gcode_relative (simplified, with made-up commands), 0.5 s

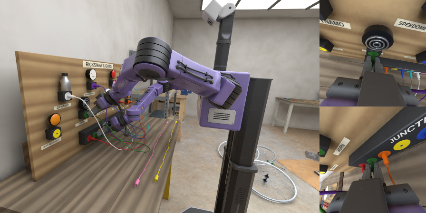R 641 109 82, 77 35 -53, -2 -82 -57, 12. L 652 160 211, 77 -1 -64, -2 -100 -1, 12. Base. Camera 192 827 435, 17 -96 -22, -98 -19 6

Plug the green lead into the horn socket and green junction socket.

T1 G91 G1 X7.1 Y-1.8 Z3.2 A-0.2 B0.2 C0.6 S0.0
T2 G91 G1 X5.5 Y-0.3 Z4.0 A0.1 B0.7 C0.1 S0.0
M100 (base) -0.8 0.0 0.0
